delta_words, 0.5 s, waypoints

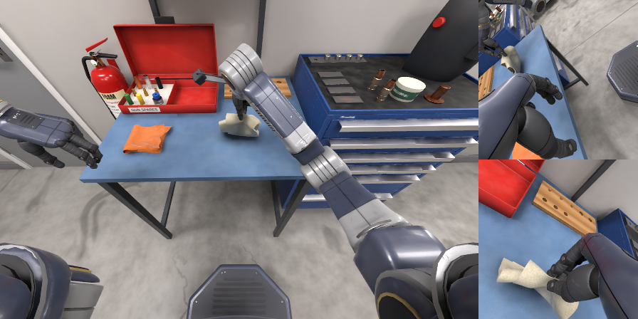R 7 367 479, 1 100 5, 14 -5 99, 0, tips 15 35 126, 23 48 125, 5 49 125, -10 43 56, -22 42 51. L -390 339 254, 0 100 0, -100 0 -8, 65, tips 15 -7 124, 24 -86 125, 7 -87 125, -10 -41 66, -21 -39 59. Base. Head 0 52. Camera 1339, 0 79 61, 100 0 0

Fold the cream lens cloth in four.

R right 1 up 26 away 7 tipaway 0t504535484i495485493m500487492r500500500l501498502 L up 1 close 1t500499501i500500500m500501501r500500500l500500500 B500500500
